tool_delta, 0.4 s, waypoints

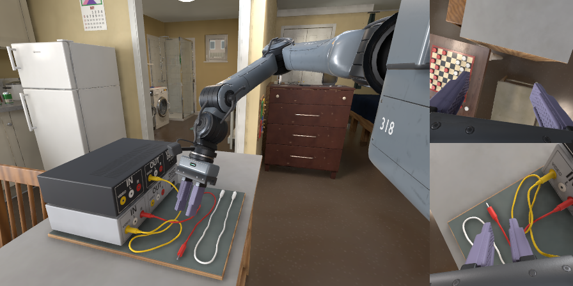R -70 326 465, -29 88 -38, -81 0 59, 26. L -313 24 -72, -18 94 28, 95 23 -19, 94. Base. Camera 428, 0 32 95, 100 0 0

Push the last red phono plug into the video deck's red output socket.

R503481539518500466500 L500500500500500500500 B500500500
